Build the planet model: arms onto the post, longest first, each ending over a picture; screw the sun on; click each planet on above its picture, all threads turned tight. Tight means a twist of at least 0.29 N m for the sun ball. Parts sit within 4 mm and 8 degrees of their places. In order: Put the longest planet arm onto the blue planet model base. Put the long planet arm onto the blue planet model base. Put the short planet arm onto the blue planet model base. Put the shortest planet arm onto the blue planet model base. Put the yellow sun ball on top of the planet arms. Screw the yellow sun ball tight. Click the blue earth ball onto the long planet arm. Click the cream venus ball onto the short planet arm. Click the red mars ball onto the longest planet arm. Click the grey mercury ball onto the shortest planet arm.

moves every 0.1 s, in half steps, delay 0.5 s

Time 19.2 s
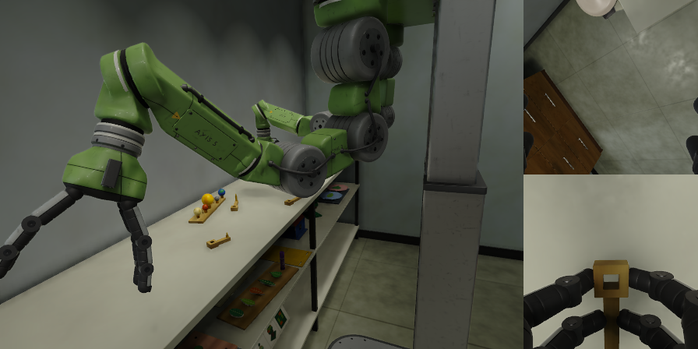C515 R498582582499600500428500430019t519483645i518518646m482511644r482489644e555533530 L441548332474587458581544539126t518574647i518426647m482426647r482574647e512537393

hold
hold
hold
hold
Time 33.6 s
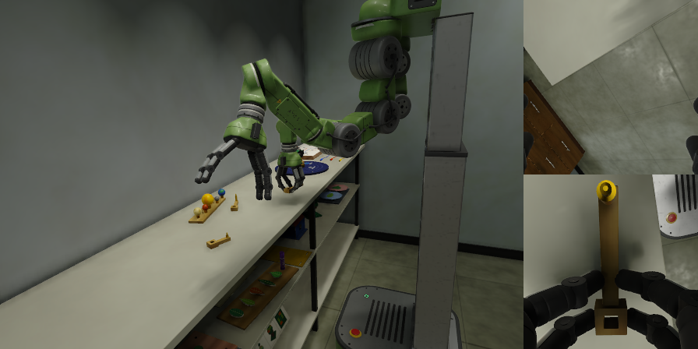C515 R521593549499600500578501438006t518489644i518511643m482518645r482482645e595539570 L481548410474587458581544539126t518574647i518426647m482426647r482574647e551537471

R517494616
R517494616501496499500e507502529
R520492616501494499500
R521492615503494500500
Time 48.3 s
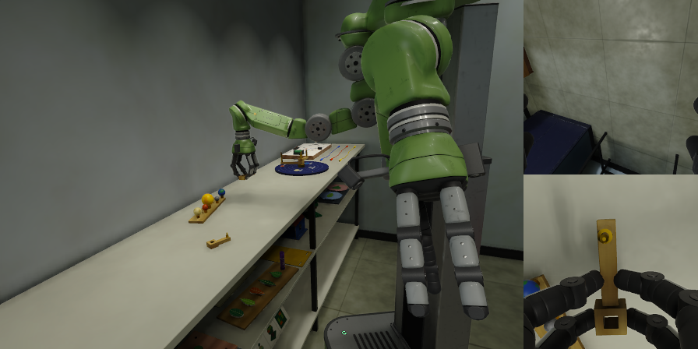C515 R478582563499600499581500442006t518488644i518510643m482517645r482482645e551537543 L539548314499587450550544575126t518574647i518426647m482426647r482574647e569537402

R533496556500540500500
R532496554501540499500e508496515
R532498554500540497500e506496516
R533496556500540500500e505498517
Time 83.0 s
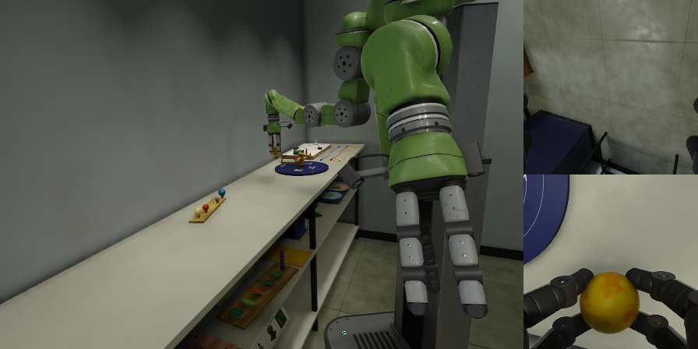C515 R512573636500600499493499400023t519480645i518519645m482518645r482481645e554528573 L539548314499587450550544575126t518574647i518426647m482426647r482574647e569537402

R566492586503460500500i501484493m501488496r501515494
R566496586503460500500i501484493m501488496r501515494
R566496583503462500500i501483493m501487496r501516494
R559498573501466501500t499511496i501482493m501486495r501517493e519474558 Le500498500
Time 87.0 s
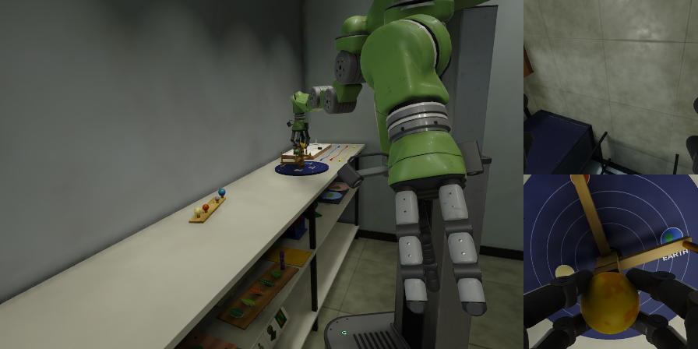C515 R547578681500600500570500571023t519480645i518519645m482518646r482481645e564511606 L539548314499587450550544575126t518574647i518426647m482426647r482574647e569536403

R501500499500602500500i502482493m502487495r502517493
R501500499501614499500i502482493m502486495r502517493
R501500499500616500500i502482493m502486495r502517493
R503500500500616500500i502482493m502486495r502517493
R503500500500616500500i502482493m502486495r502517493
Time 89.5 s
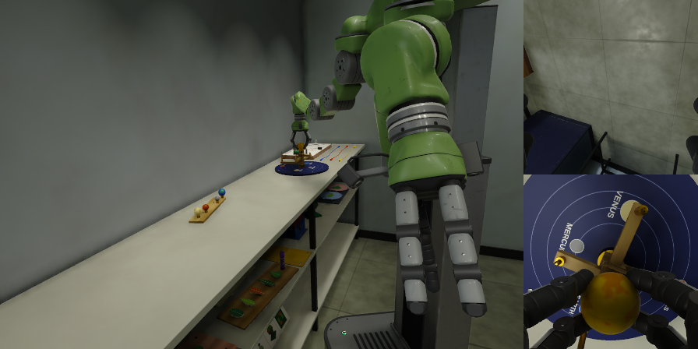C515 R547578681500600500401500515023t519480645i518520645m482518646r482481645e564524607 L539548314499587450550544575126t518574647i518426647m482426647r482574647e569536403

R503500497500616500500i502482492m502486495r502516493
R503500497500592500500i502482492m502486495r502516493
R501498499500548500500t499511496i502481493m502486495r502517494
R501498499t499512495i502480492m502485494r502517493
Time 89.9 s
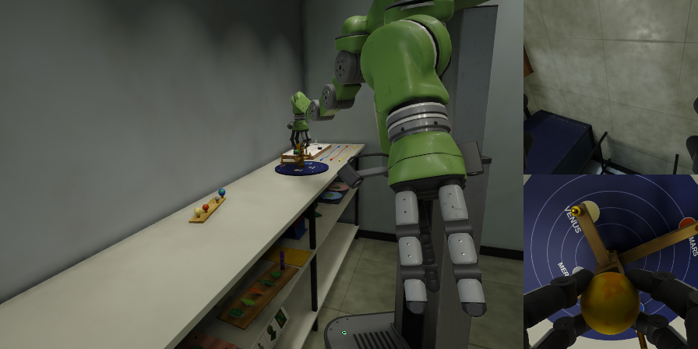C515 R547578681500600500453500588023t519480645i518520645m482518645r482481645e564526607 L539548314499587450550544575126t518574647i518426647m482426647r482574647e569536403

Ri502480492m502484494r502518493
Ri502480492m502484494r502518492
Rt499506498i501489497m501492498r501509497
Rt500500501i500499500m500500501r500500501
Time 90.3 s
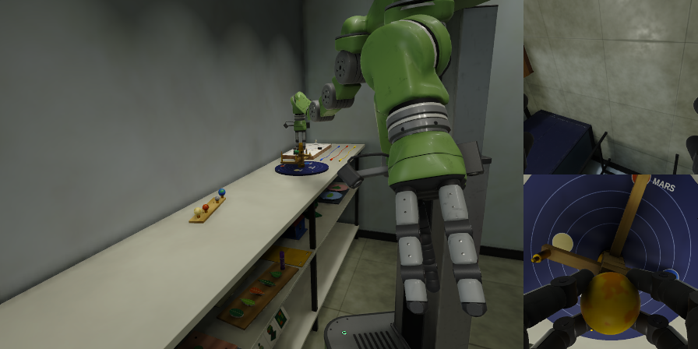C515 R547578681500600500521500598023t519480645i518520645m482518645r482482645e564526607 L539548314499587450550544575126t518574647i518426647m482426647r482574647e569536403

Rt500499500i500501500m500501500r500499500
Rt500499500i500501500m500502500r500499500
Rt500498499i500502499m500502499r500498499
Rt500497500i500502500m500502500r500498500
Rt500491500i500508500m500510500r500491500
Rt500492501i500510501m500510500r500489501
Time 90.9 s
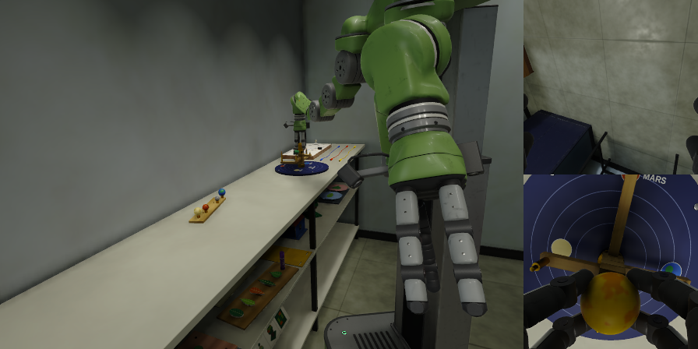C515 R547578681500600500523500597025t519479646i518521645m482519646r482480646e564526607 L539548314499587450550544575126t518574647i518426647m482426647r482574647e569536403

Ri500507501m500508500r500491501
Rt500498501i500503501r500496501
Rm500501501
hold
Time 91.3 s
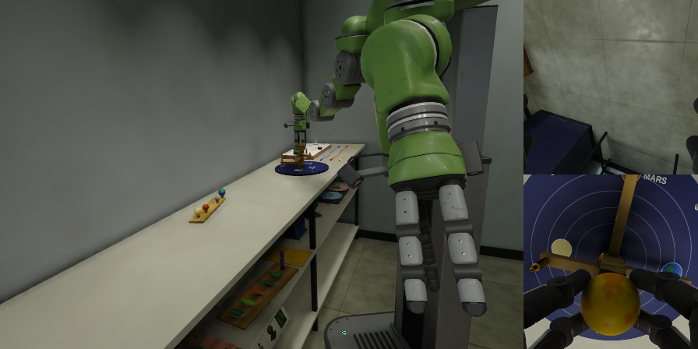C515 R547579681500600500522500597030t519477645i518523645m482521646r482478645e564526607 L539548314499587450550544575126t518574647i518426647m482426647r482574647e569536403

hold
hold
R503498497500476500500
R503496497500434500500
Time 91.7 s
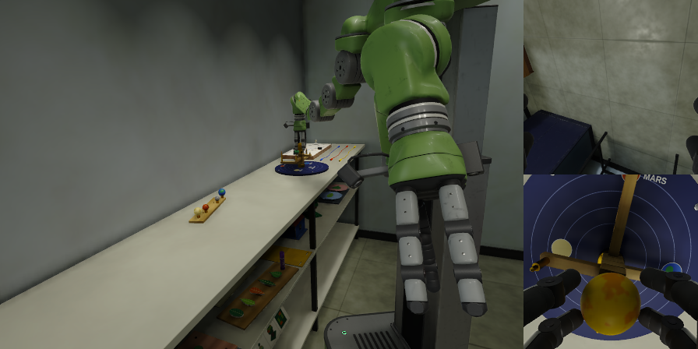C515 R547579681500600500522500597046t519469646i518531646m482531647r482468646e564526607 L539548314499587450550544575126t518574647i518426647m482426647r482574647e569536403

R501498499500400500500
R501498499499388501500
R501498499499386501500
R503498497501386501500
R503498497501386501500
R501498499500384500500
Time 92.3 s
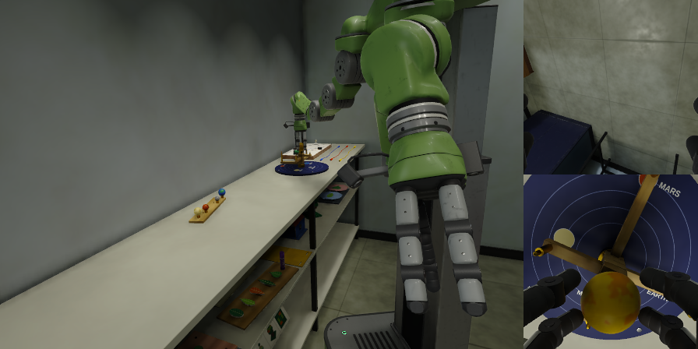C515 R547578681500600500483500599046t519469646i518531646m482531647r482468646e564526607 L539548314499587450550544575126t518574647i518426647m482426647r482574647e569536403

R501496499500384500500
R501498499500386500500
R503498497500386500500
R501498499500386500500
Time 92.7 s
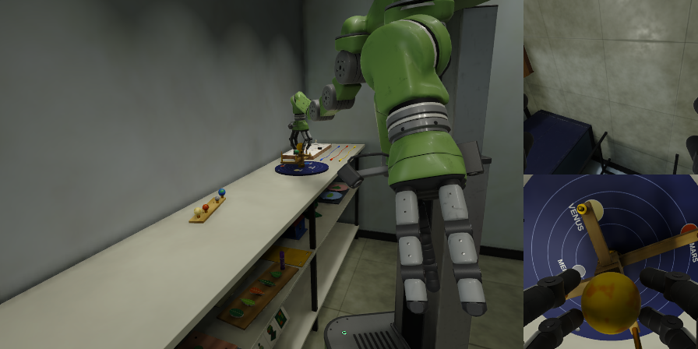C515 R547578681500600500423500564046t519469646i518531646m482531647r482468646e564525607 L539548314499587450550544575126t518574647i518426647m482426647r482574647e569536403

R501498499500386500500
R501498499500386500500
R501496499500386500500
R501496499500386500500
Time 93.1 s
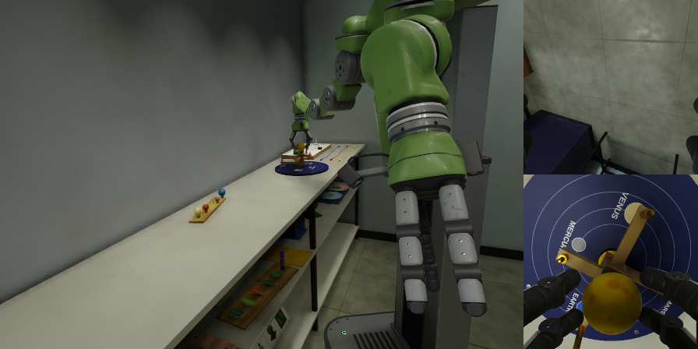C515 R547578681500600500401500488046t519469646i518531646m482531647r482468646e564524606 L539548314499587450550544575126t518574647i518426647m482426647r482574647e569536403

R503498497499386501500
R503498497499384501500
R501498499501386501500
R501498499501386501500
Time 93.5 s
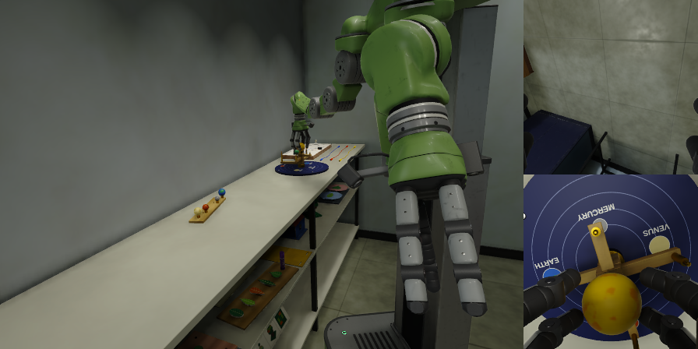C515 R547578681500600500440500420046t519469646i518531646m482531647r482469646e564522606 L539548314499587450550544575126t518574647i518426647m482426647r482574647e569536403

R501498499500386500500
R501496499500386500500
R501496499501386501500m500498499r500501500e501496499 Le500498500
R503498497501386501500t500505499i500493499m500492498r500507499
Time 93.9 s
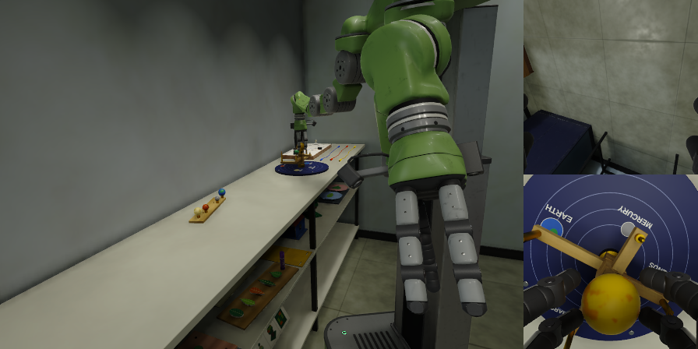C515 R547578681500600500527500404046t519469646i518531646m482531647r482469646e564520606 L539548314499587450550544575126t518574647i518426647m482426647r482574647e569536403

R503498497500386500500t500502500i500498500m500497500r500502500
R503498497500386500500t500503500i500495500m500495500r500505500
R501496499500384500500t500507499i500490498m500490498r500510498
R501498499499384501500t500504500i500496500m500496500r500504500
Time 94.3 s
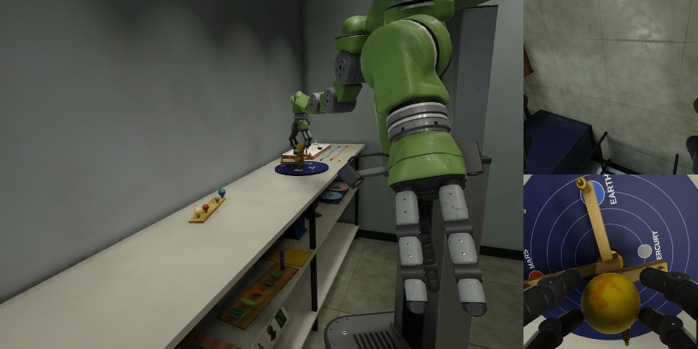C515 R547578681500600500588500452046t519469646i518531646m482531647r482469646e564518606 L539548314499587450550544575126t518574647i518426647m482426647r482574647e569536403

R501498499499410501500t500504501i500497501m500497501r500504501
R501496499501454501500t500498501i500502501m500502501r500498501
R501498499501512501500t500505499i500492498m500492498r500508498
R501498499500568500500t500511496i500483494m500483494r500517494
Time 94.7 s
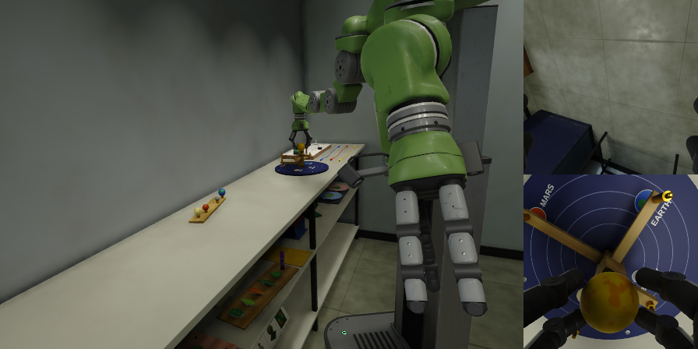C515 R547578681500600500595500531036t519473646i518525646m482524646r482474646e564515606 L539548314499587450550544575126t518574647i518426647m482426647r482574647e569536403

R503498500500604500500t500515494i500478491m500478491r500522491
R501496499500616500500i500481493m500481492r500520492
R501494499501618499500t499511496
R501494499501618499500
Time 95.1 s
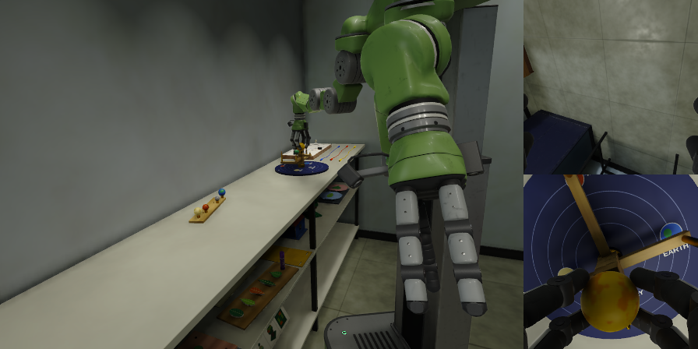C515 R547578681500600500578500562030t519476646i518523646m482522646r482478646e564514606 L539548314499587450550544575126t518574647i518426647m482426647r482574647e569536403

R501494499500618500500
R503494500500618500500
R503494500500618500500
R503494500501618499500
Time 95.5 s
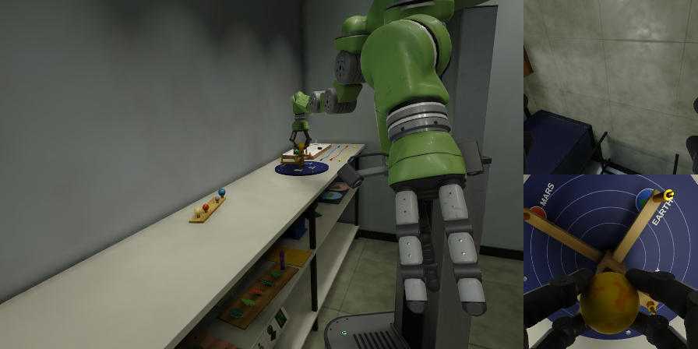C515 R547578681500600500600500490023t519480645i518519645m482518645r482480645e564517606 L539548314499587450550544575126t518574647i518426647m482426647r482574647e569536403

R503494500501618499500
R503494500500618500500
R503494500500620500500
R504494499500618500500
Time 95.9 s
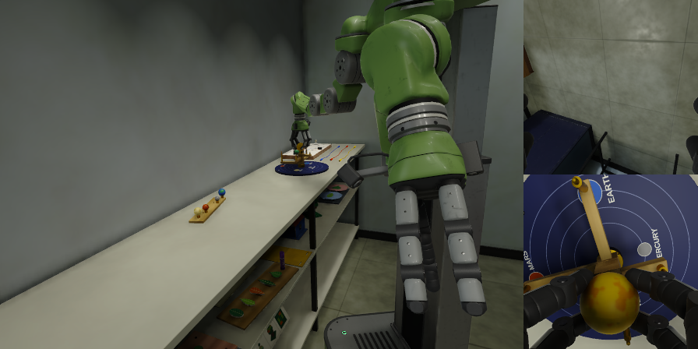C515 R547578681500600500560500420023t519480645i518519645m482518645r482481645e564520606 L539548314499587450550544575126t518574647i518426647m482426647r482574647e569536403

R504494499500618500500
R504494499500618500500
R504494499499618499500
R504494499499618499500
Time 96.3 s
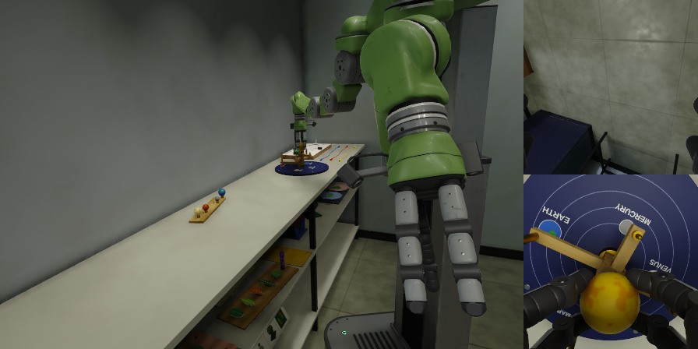C515 R547578681500600500480500402023t519480645i518519645m482518645r482481645e564522606 L539548314499587450550544575126t518574647i518426647m482426647r482574647e569536403

R504494499500618500500
R506494498501620499500
R506494498501620499500
R503494497500618500500
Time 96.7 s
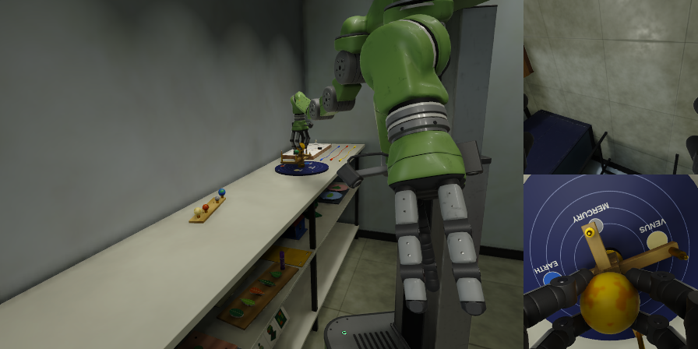C515 R547578681500600500414500449023t519480645i518519645m482518645r482481645e564524606 L539548314499587450550544575126t518574647i518426647m482426647r482574647e569536403

R503494497500618500500
R503494497500618500500
R503494497500618500500
R503494497500618500500
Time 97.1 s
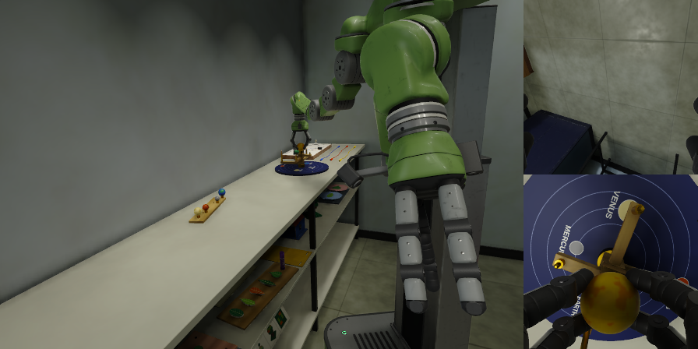C515 R547578681500600500405500530023t519480645i518519645m482518645r482481645e564525606 L539548314499587450550544575126t518574647i518426647m482426647r482574647e569536403

R503494497500618500500
R503494497500618500500
R503494497500592500500
R503494497500548500500
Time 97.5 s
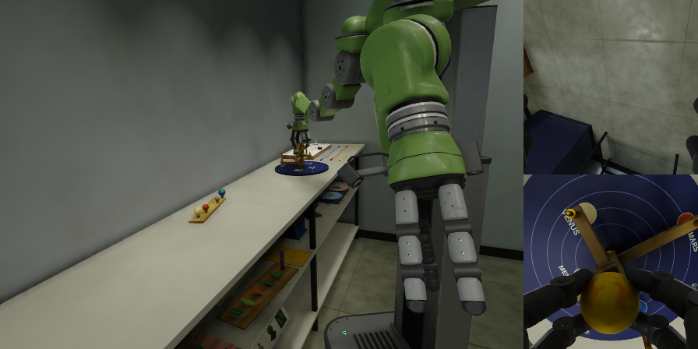C515 R547578681500600500449500586023t519480645i518519645m482518645r482481645e564526607 L539548314499587450550544575126t518574647i518426647m482426647r482574647e569536403

hold
R501494499500502500500t499506498i500489496m500489497r500512496
hold
hold
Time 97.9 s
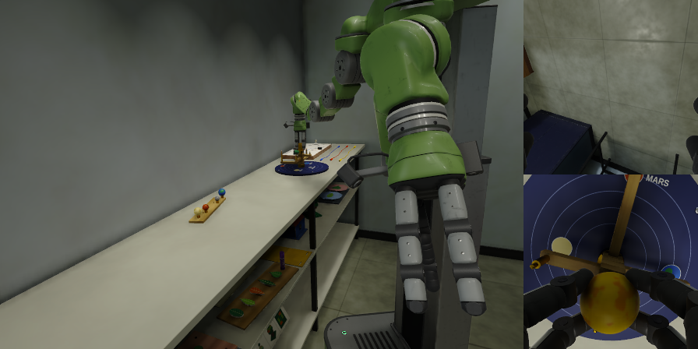C515 R547578681500600500528500596023t519480645i518519645m482518645r482481645e564526607 L539548314499587450550544575126t518574647i518426647m482426647r482574647e569536403

hold
hold
hold
R500492497
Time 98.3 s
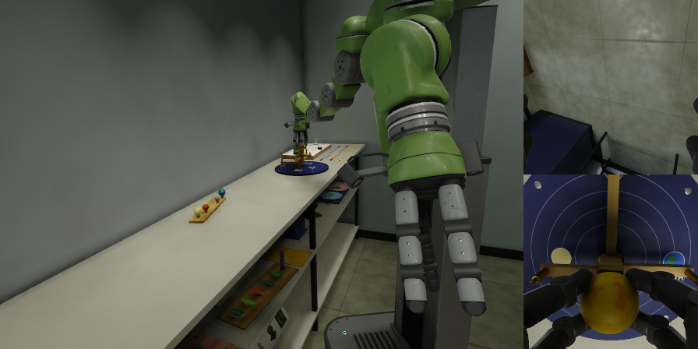C515 R547578681500600500540500592024t519479645i518519645m482518645r482480645e564526607 L539548314499587450550544575126t518574647i518426647m482426647r482574647e569536403

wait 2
Ri500487495m500488495r500514495
Ri500489496m500489496r500513496
Rt500505499i500491497m500491497r500510497
Rt500502499i500497499m500497499r500503499
R501492499t500499500i500501500m500501500r500499500
Rt500499500i500501500m500501500r500499500
Rt500498500i500502500m500502500r500499500
Rt500498500i500502500m500502500r500499500
Rt499494500i500506500m500507500r500495500
Rt499491500i500509500m500510500r500491500
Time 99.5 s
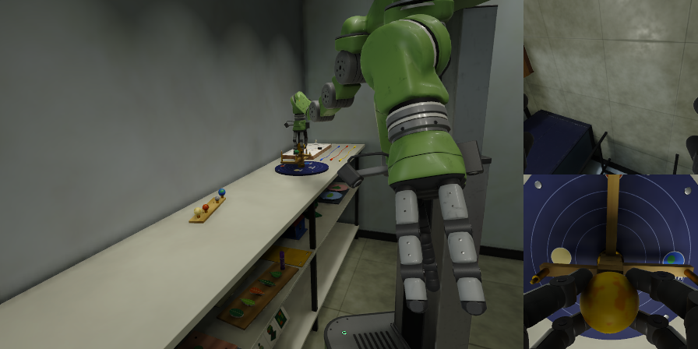C515 R547578681500600499539500592025t519479646i518520645m482519646r482479646e564526607 L539548314499587450550544575126t518574647i518426647m482426647r482574647e569536403

Rt499494501i500508501m500510500r500491500
Rm500505500r500495500
R503498497r500499500
hold
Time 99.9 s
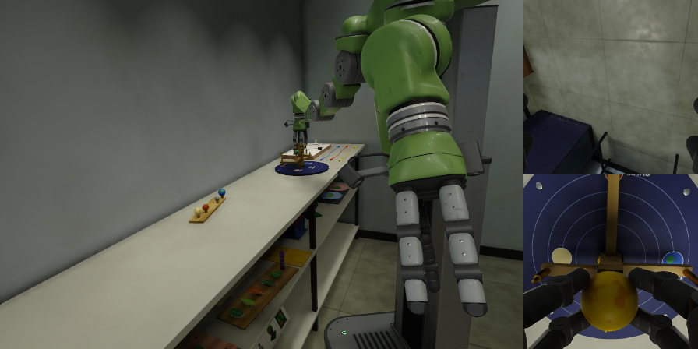C515 R547577681500600500540500592031t519476646i518523646m482522646r482477646e564525607 L539548314499587450550544575126t518574647i518426647m482426647r482574647e569536403

hold
hold
R501498499500494500500t500497500i500503500m500502500r500497500
R501498499500456500500t500492500i500509500m500508500r500492500
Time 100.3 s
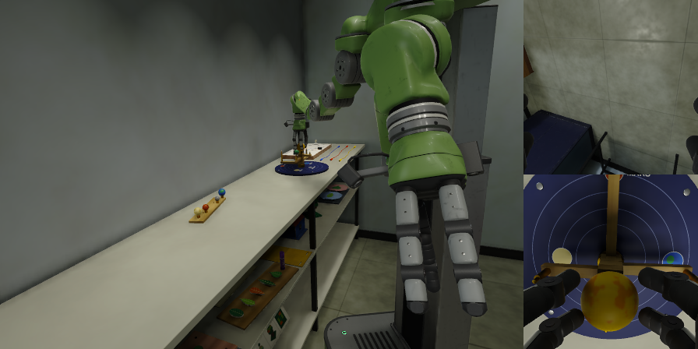C515 R547577681500600500539500592046t518469647i518531647m482532646r482468646e564525607 L539548314499587450550544575126t518574647i518426647m482426647r482574647e569536403

R501498499501416501500t500487500i500514500m500513500r500486500
R502498496501394501500t500484500i500516500m500516500r500484500
R503498497500392500500
R501498499500390500500m500507500
R501498499500390500500
R501498499500390500500
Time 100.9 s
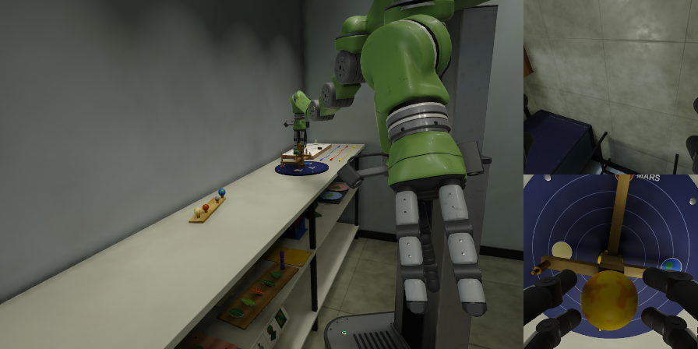C515 R547577681500600500521500598055t518464647i518535647m482535646r482465646e564525607 L539548314499587450550544575126t518574647i518426647m482426647r482574647e569536403

R501498499500390500500
R503498497500390500500
R503498497500390500500
R503498497499390501500
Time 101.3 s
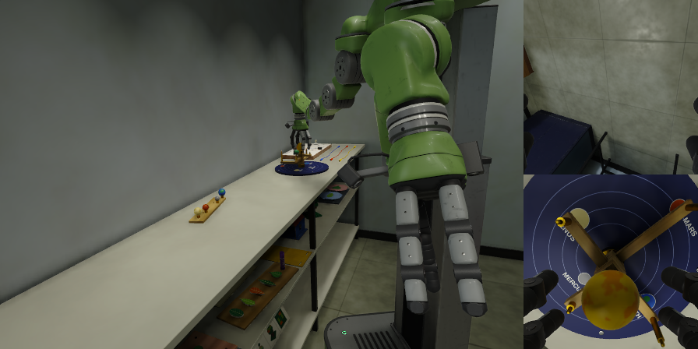C515 R547578681500600500439500579082t518450647i518549647m482549646r482451646e564525607 L539548314499587450550544575126t518574647i518426647m482426647r482574647e569536403

R501498499499390501500
R503498500500390500500
R501498499501390501500
R501498499501390501500
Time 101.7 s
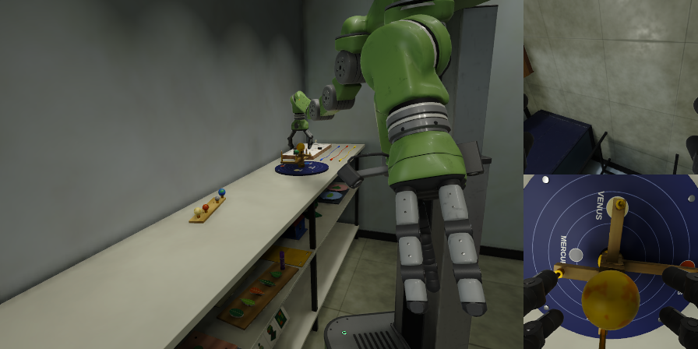C515 R547578681500600500401500513083t518450647i518549647m482549646r482451646e564524606 L539548314499587450550544575126t518574647i518426647m482426647r482574647e569536403

R503498497500390500500
R501498499500390500500
R501496499500390500500
R501498499500390500500
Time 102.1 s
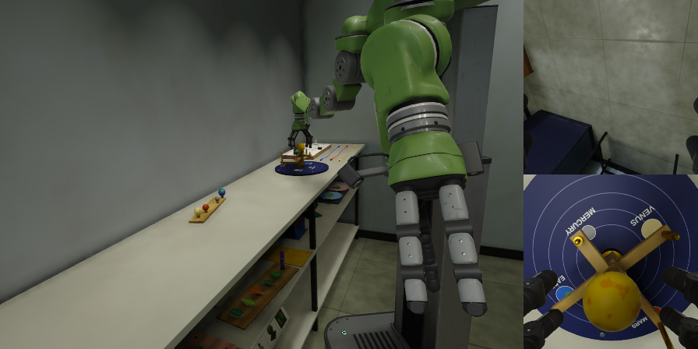C515 R547578681500600500420500439083t518450647i518549647m482549646r482451646e564523607 L539548314499587450550544575126t518574647i518426647m482426647r482574647e569536403

R501502499500396500500
R500516497501430501500
R502530496501464501500
R503530497500478500500
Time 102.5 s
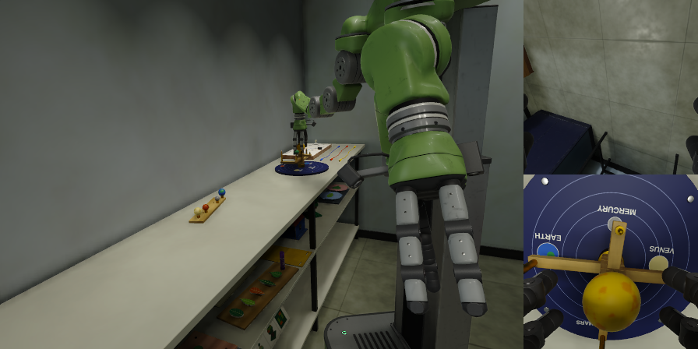C515 R547578681500600500486500401083t518450647i518549647m482549646r482451646e564521606 L539548314499587450550544575126t518574647i518426647m482426647r482574647e569536403

R503520500500474500500
R501510499500468500500
R501504499500466500500
R501498499500478500500
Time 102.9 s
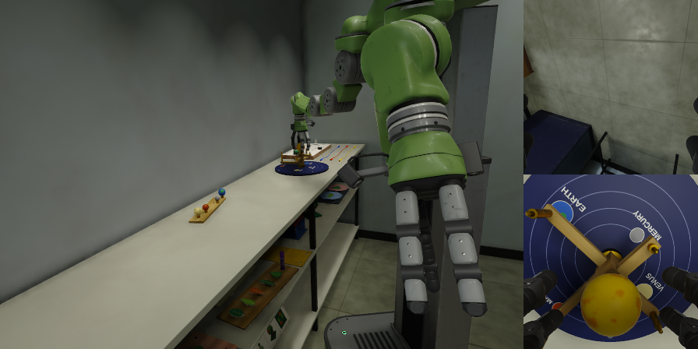C515 R547581681500600500538500407083t518450647i518549647m482549646r482451646e564521606 L539548314499587450550544575126t518574647i518426647m482426647r482574647e569536403

R501490499t500504500i500497500m500497500r500503500
R501472499501504501500t500510500i500492500m500491500r500509500
R501456499501502501500t500513500i500488500m500488500r500512500
R501462499500478500500i500488500m500488500r500512500
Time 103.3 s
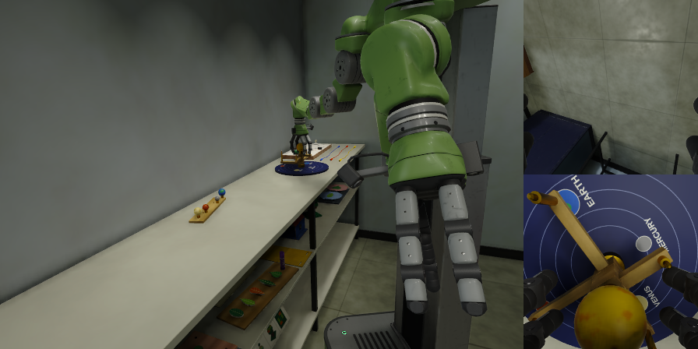C515 R547584681500600500554500416083t518450647i518549647m482549646r482451646e564522606 L539548314499587450550544575126t518574647i518426647m482426647r482574647e569536403

R503482497500452500500t500507500i500488500m500488500r500512500
R503496497499436501500t500509500i500488500m500488500r500512500
R501500499500434500500t500503500i500497500m500497500r500503500
R501500499500432500500t500509498i500489498m500490498r500510498
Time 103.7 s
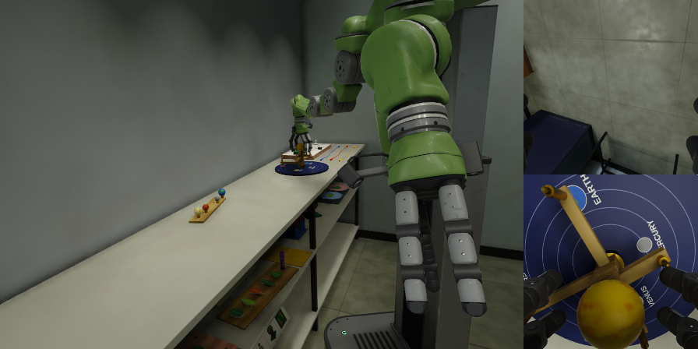C515 R547580681500600500558500419068t518459647i518543647m482543646r482458646e564520606 L539548314499587450550544575126t518574647i518426647m482426647r482574647e569536403

R501498499500432500500t500504500i500497500m500497500r500503500
R504496499500432500500t500505499i500493499m500493499r500507499
R503498497500432500500t500510498i500486497m500486497r500514497
R501498499500432500500t501500500i500501500m500501500r500499500
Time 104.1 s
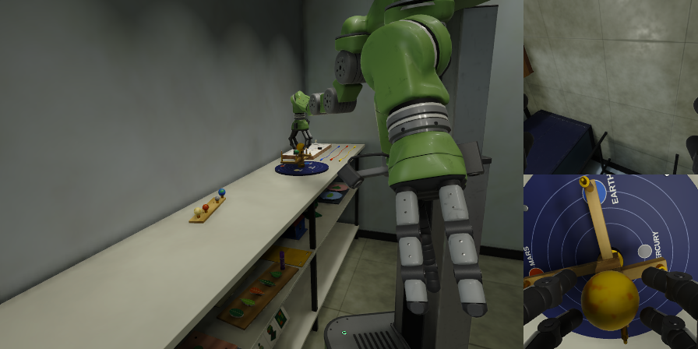C515 R547578681500600500582500443047t518468647i518531647m482531647r482469647e564518606 L539548314499587450550544575126t518574647i518426647m482426647r482574647e569536403

R501498499500434500500t500498501i500504501m500504501r500496501
R501496499500434503500i500507502m500508502r500493502
R501498499500432503500t500502501i500499501m500500501r500500501
R501500499500432500500t500505500i500495500m500496500r500504500
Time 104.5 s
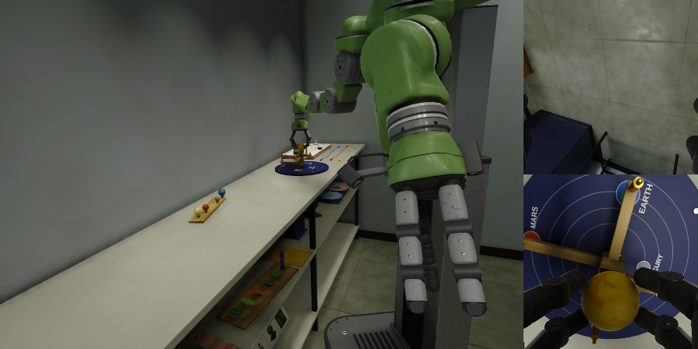C515 R547578681500600500600500493032t518475646i518523646m482523645r482477645e564516606 L539548314499587450550544575126t518574647i518426647m482426647r482574647e569536403

R501498499500436500500t500505500m500495500
R503498497500460500500t500506500i500494500m500495500r500505500
R501496499500492500500t500505500i500495500m500495500r500505500
R501498499500544500500t500500499i500499500m500501500r500505500
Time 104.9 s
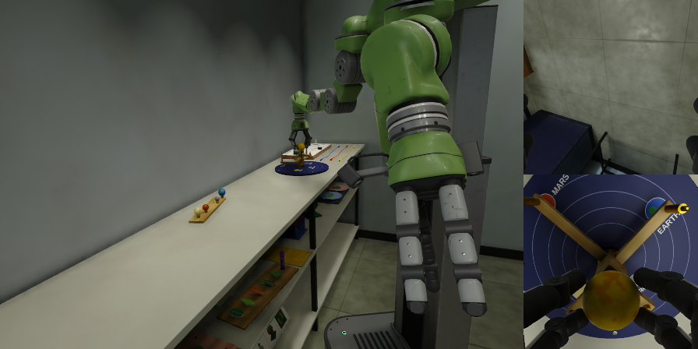C515 R547578681500600500592500540037t518474647i518527647m482527647r482473647e564514606 L539548314499587450550544575126t518574647i518426647m482426647r482574647e569536403

R501498499500590500500t500504498i500495498m500495498r500504498
R503498497500614500500t500510496i500486495m500486495r500512496
R503498497500618500500t500517494i500478491m500477491r500520492
R503496497501618499500t500517494i500475490m500476491r500522491
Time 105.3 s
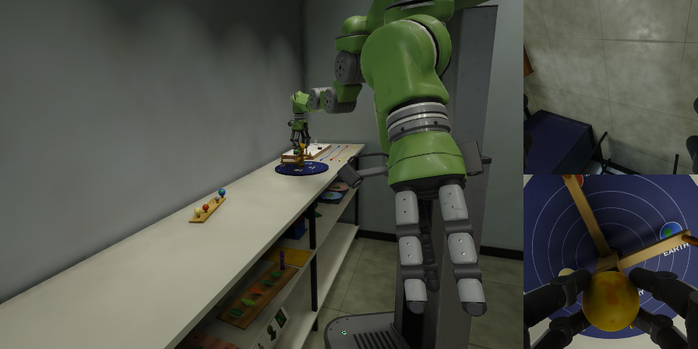C515 R547578681500600500577500564027t519479647i518522647m482522647r482478647e564513606 L539548314499587450550544575126t518574647i518426647m482426647r482574647e569536403

R501496499501618499500i500477490m500478491
R501496499501618499500
R501496499500618500500
R501496499500618500500
